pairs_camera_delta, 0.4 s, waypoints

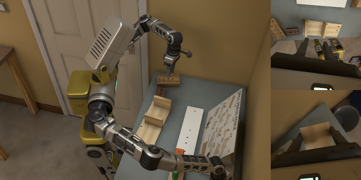R 408 490 1351, 30 81 51, -68 56 -48, 82. L 188 -94 1584, -5 78 62, -48 52 -70, 44. Base. Camera 1445, -5 -69 -73

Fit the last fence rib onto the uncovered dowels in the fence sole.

R: position x=-18 y=-69 z=-70 rotation rx=+4.0 ry=+1.9 rz=+13.5 grip=-10 | L: position x=-10 y=+61 z=-69 rotation rx=-4.9 ry=-18.2 rz=-3.6 | base forward=+0 left=+0 turn_left=+0.0
